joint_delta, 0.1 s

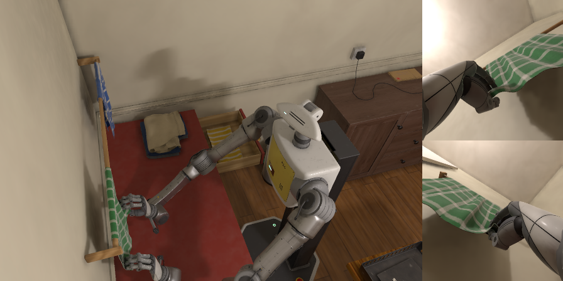R joints 48 13 -43 37 -126 -78 163, 802 -60 1074, 93 11 36, -35 -4 93, 0, tips 20 53 126, 24 65 133, 6 67 132, -11 72 132. L joints 44 26 -44 44 -121 -77 168, 804 183 1077, 93 -9 36, 35 -3 -93, 21, tips 16 -34 133, 24 -71 134, 6 -73 135, -11 -72 132. Torso joints 765. Base. Camera 644 762 2328, -19 -65 -74, -96 27 0

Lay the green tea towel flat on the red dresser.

R500497500491499495504500t500513494i498485495m500494499r500494500 L500497499493499496503479t503467486i498518494m500510496r500502500 B500500500
